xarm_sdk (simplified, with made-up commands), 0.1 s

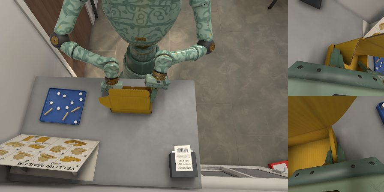R 477 -133 24, 64 0 -77, 1 -100 0, 9. L 480 79 114, 67 -20 -71, -1 -96 27, 0. Base. Camera 833 68 1029, -37 -3 -93, -6 100 -1
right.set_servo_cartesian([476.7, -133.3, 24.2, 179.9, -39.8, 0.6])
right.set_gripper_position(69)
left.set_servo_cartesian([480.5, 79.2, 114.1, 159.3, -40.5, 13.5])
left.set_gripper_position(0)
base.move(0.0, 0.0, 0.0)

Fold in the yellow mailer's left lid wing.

right.set_servo_cartesian([477.1, -134.4, 18.8, 179.7, -40.4, -0.4])
right.set_gripper_position(0)
left.set_servo_cartesian([486.8, 56.0, 112.9, 170.4, -41.9, 6.1])
